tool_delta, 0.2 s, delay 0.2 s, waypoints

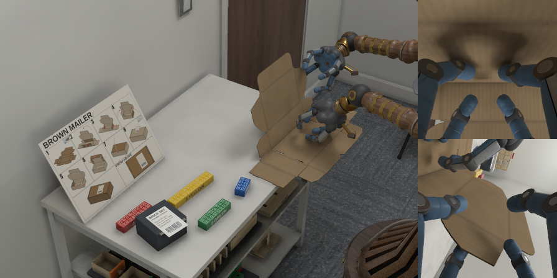R 383 1281 2082, -63 14 -76, -47 -85 23, 80, tips 0 -50 179, 49 0 179, 0 49 179, -49 0 179. L 362 1411 1933, -51 77 39, 1 45 -89, 49, tips 0 34 178, 35 0 179, 0 -34 179, -34 0 179. Base. Camera 1445, -1 60 80, 100 1 0

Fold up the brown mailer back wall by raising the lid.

R448515499511494532502t500498500i502500500m500502500r498499500 L503507504499501500516t500516505i508502503m500500500r499500500 B500500500
